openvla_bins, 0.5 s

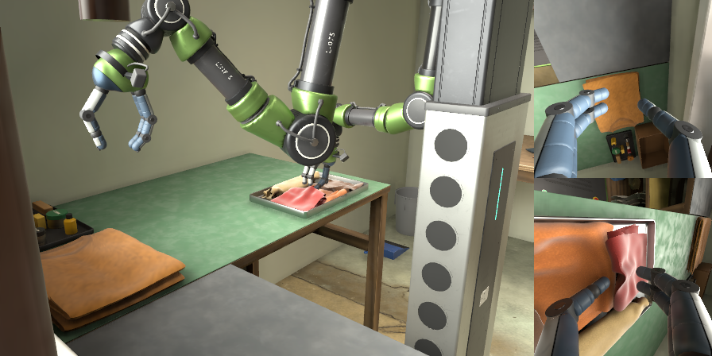R 147 21 1508, -44 86 -24, -51 -47 -72, 36, tips 0 -27 145, 12 26 147, -12 26 147. L -257 -64 807, -11 97 23, -83 4 -55, 40, tips 0 29 145, 12 -28 147, -12 -28 147. Base. Camera 534, -1 -95 -30

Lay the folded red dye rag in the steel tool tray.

130 126 129 129 127 126 84 128 125 128 128 131 128 128 131 128 128 128 128 128 128 128 81 128 128 128 128 128 128 128 128 128 128 128 128
